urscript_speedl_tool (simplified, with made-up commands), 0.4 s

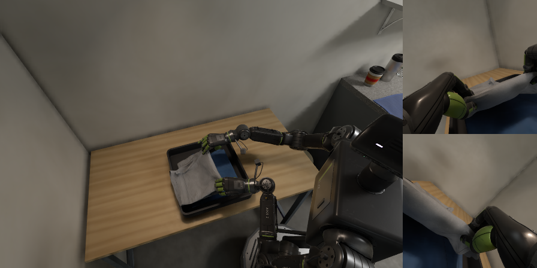R -16 902 671, -59 81 -3, -78 -58 -22, 0, tips 22 35 124, 21 53 127, 4 47 126, -12 47 122, -28 86 110. L 43 902 488, -60 72 35, 80 56 22, 3, tips 15 -34 125, 22 -52 126, 3 -52 127, -13 -48 122, -28 -49 109. Base. Camera 1029, -3 75 66, 100 4 0

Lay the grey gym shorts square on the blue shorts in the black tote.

right: speedl(in_tool([0.001, -0.085, -0.001, 0.15, 0.01, -0.02]), a=5)
right: rq_move(255)
right: set_thumb([0.000, 0.000, 0.000])
right: set_index([0.000, 0.000, 0.000])
right: set_middle([0.000, 0.000, 0.000])
right: set_ring([0.000, 0.000, 0.000])
right: set_little([0.000, 0.000, 0.000])
left: speedl(in_tool([-0.001, 0.085, 0.000, -0.12, 0.00, -0.07]), a=5)
left: rq_move(254)
left: set_thumb([0.000, 0.000, 0.000])
left: set_index([0.000, 0.000, 0.000])
left: set_middle([0.000, 0.000, 0.000])
left: set_ring([0.000, 0.000, 0.000])
left: set_little([0.000, 0.000, 0.000])
set_base([0.000, 0.000, 0.000])
